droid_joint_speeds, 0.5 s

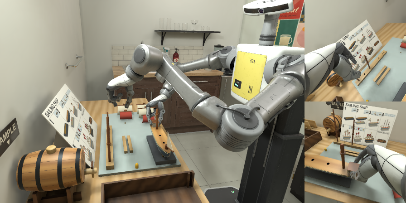R joints 53 50 -56 118 -138 65 -92, 558 -43 105, 0 45 -89, 100 -2 -2, 13, tips 15 31 134, 19 72 136, 7 49 68, -11 47 60. L joints 59 41 -35 102 57 -80 42, 727 115 267, -4 -21 -98, -94 33 -4, 16, tips 15 -28 134, 16 -74 135, 7 -46 80, -11 -43 71. Torso joints 753. Base. Camera 721 843 536, -15 -93 -34, -99 15 2

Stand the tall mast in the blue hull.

[0.00, 0.00, 0.00, 0.00, 0.00, 0.00, 0.00, 1.00, 0.000, 0.000, 0.000, 0.000, 0.000, 0.000, 0.000, 0.000, 0.000, 0.000, 0.000, 0.000, -0.12, -0.02, 0.15, -0.58, 0.28, 0.35, -0.48, 0.85, 0.000, 0.000, 0.000, 0.000, 0.000, 0.000, 0.000, 0.000, 0.000, 0.000, 0.000, 0.000, 0.000, 0.000, 0.000, 0.000]
